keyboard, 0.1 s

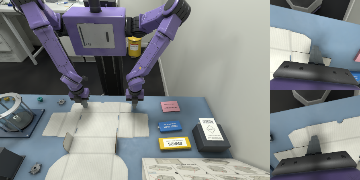R -282 627 458, 5 100 0, 100 -5 0, 0. L 7 628 457, -1 100 0, 100 1 0, 0. Base. Camera 655, 1 73 68, 100 -2 0

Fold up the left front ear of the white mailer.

R> f4 L> f4
